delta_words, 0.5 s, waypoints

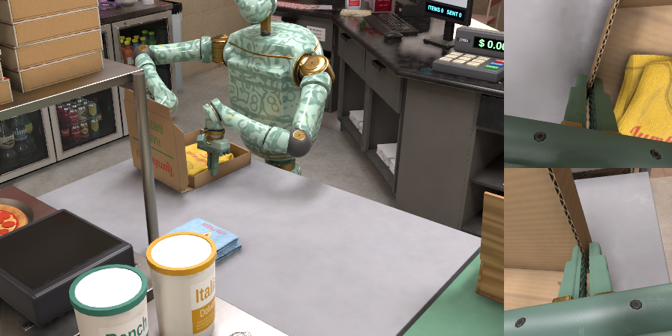R -411 847 2000, -42 42 -81, -89 -2 45, 5. L -146 920 1900, -8 99 -11, -76 1 65, 5. Base. Camera 1810, -1 43 90, 100 1 0

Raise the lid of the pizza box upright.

R left 10 down 20 near 8 tipaway 3 tipright 2 open 1 L left 1 tipaway 0 close 1 B500499500
